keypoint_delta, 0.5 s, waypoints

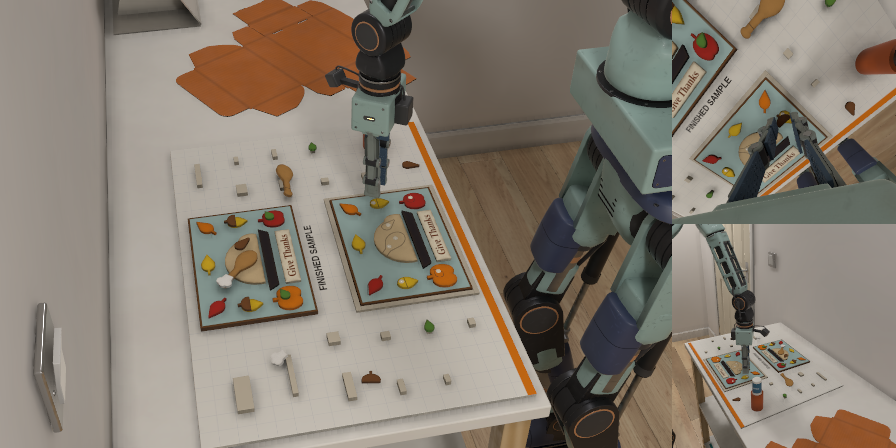R 61 949 1189, -1 100 0, 33 0 94, 24. Base. Camera 1018, 0 66 75, 100 1 0

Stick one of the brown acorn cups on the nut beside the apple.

R501509500503499504499499493 B500500500
